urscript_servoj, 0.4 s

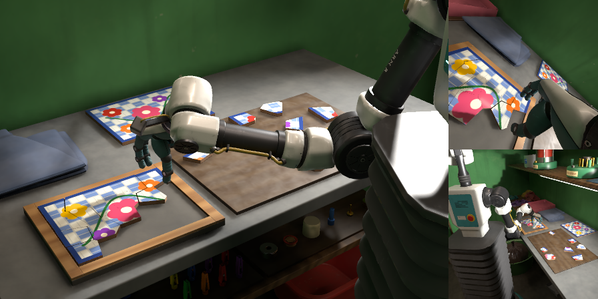R joints 17 4 87 -28 -81 54, 505 -345 923, 2 -3 -100, 57 -82 4, 60, tips 15 9 124, 24 84 125, 7 84 126, -10 40 66, -21 39 59. Torso joints 454. Base. Camera 446 771 1599, -6 -87 -49, -100 8 -1
servoj([0.2930, 0.0688, 1.5228, -0.4887, -1.4054, 0.9384])
rq_move(96)
set_thumb([0.015, 0.009, 0.124])
set_index([0.024, 0.084, 0.125])
set_middle([0.007, 0.084, 0.126])
set_ring([-0.010, 0.040, 0.066])
set_little([-0.021, 0.039, 0.059])
set_torso([0.454])
set_base([0.000, 0.000, 0.0000])

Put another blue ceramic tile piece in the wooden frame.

servoj([0.0976, 0.4035, 1.7569, 0.1173, -1.2302, 0.4708])
rq_move(95)
set_middle([0.007, 0.085, 0.126])
set_base([0.000, 0.000, 0.0001])
